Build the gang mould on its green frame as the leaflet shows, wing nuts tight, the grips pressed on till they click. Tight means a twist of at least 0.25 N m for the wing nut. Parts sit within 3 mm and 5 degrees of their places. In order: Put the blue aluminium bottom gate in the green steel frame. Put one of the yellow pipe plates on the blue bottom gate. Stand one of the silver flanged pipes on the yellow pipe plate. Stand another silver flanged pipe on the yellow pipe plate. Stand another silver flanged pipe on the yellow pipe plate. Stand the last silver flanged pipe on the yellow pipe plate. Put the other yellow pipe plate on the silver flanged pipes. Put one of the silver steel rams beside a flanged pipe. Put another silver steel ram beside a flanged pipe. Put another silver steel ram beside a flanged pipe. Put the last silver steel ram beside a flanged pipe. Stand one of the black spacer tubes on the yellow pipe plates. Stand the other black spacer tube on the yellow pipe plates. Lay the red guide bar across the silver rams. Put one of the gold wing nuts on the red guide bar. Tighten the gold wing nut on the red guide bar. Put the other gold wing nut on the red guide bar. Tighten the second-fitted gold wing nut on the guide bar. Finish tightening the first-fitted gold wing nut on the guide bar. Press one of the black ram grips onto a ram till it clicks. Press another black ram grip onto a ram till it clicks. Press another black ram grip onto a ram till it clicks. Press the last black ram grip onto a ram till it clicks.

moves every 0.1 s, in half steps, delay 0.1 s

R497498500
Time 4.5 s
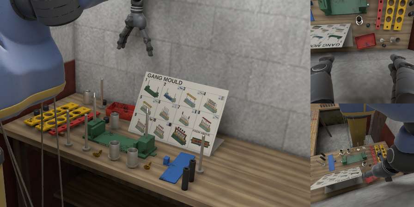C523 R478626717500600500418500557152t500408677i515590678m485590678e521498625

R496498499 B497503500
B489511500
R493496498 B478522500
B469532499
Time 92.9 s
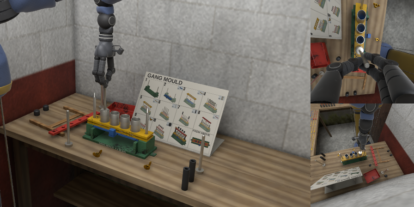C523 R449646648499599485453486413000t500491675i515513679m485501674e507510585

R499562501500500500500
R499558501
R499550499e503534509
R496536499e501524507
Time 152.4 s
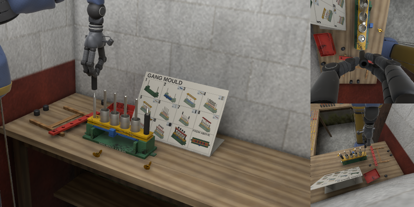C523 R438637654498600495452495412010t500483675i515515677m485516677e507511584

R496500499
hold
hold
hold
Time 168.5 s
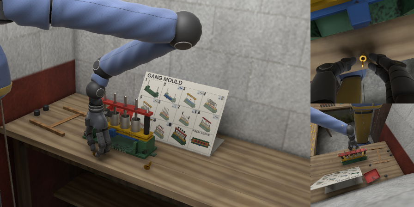C523 R446707607502600498569497428031t500473675i515526677m485527677e520564555

hold
R499498499
Rt500496501
Rt500502501i500496500m500496500
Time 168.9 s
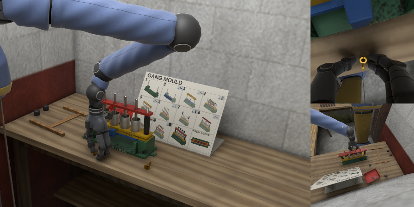C523 R446709607502600498569498428033t500472676i515528678m485528678e520565555

Rt500504501i500495500
Ri500495500m500495500
Rt500505500i500495500m500495500
Rt500506499i500495500m500495500
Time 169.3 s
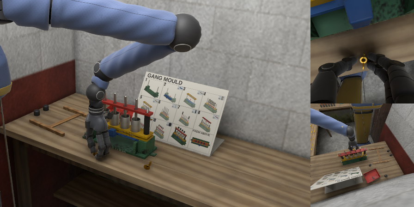C523 R446709607501600499569498428027t500474677i515524678m485524678e520565554

Rt500506499i500495500m500495500
Rt500506500i500495500m500495500
Ri500495500m500495500
Rt500504500i500495500m500495500
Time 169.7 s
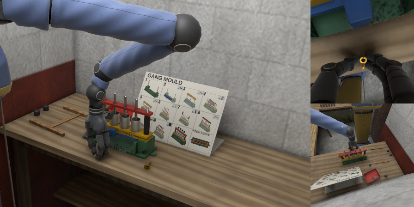C523 R446709607501600499569498428016t500480676i515519678m485519678e520565554

Rt500505500i500494500m500495500
Rt500501500i500499500m500495500
Rt500503499i500498499m500499500
Rt500506497i500495497m500497498
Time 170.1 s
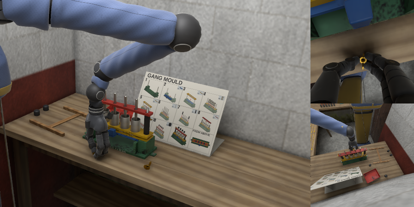C523 R446709607501600499569498428010t500482677i515515679m485514679e520565554

Rt500509496i500493497m500495497
Rt500510496i500493497
Rm500494498
hold
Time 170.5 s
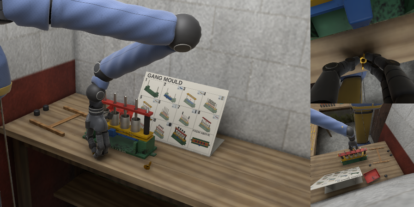C523 R446709607501600499569498428008t500483676i515514678m485514678e520565554

Ri500494498
hold
R497496500
R497480500e503484500
R497458503500502500500
R493428513500510500500
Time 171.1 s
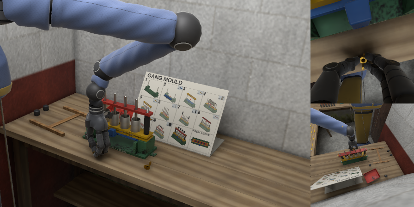C523 R446707607502600498569498428008t500483676i515515678m485514678e520564555

R491406525500522500500
R485396539500532500500e498436524
R484396552499542499500
R481398563499550499500
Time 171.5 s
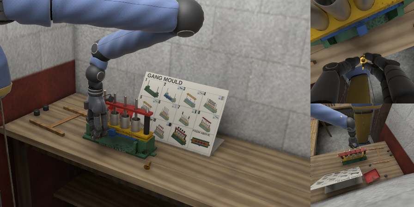C523 R445688613501600499555499417008t500483676i515515678m485514678e521553557

R478400569499556501500
R478406572499560501500
R478410578500562500500e481448552
R476416579499564499500e479446556
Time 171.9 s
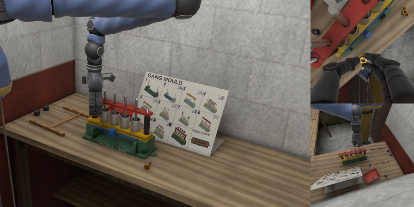C523 R441668627500600498517498401008t500483676i515515678m485514678e518542566

R475422580497564500500e475436558
R475430580499566501500e468428559
R476440576500564500500e471444551
R482460559500550500500e477472539
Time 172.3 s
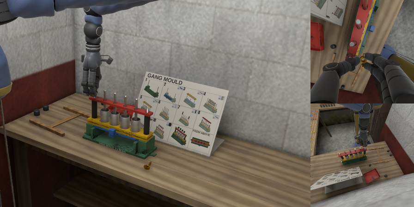C523 R437653644499600497470497405008t500483676i515515678m485514678e512528579

R485482542500536500500e481478529
R491498525500522500500e486482522
R494508511500512500500e490484513
R496506504e497496506
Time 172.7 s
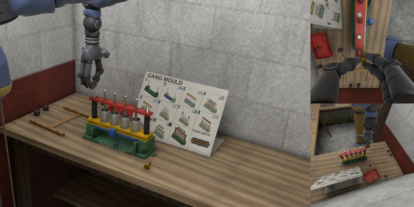C523 R434650652499600497448497414008t500483676i515515678m485514678e508522587

Re501504499
hold
hold
R504504501
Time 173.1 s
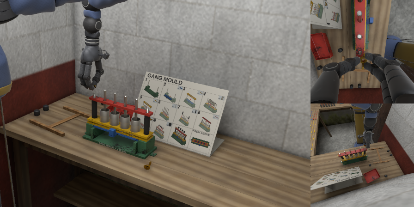C523 R434651653499600497448497415008t500483676i515515678m485514678e507520588

R510514504
R513520504
R511518503
R506516500
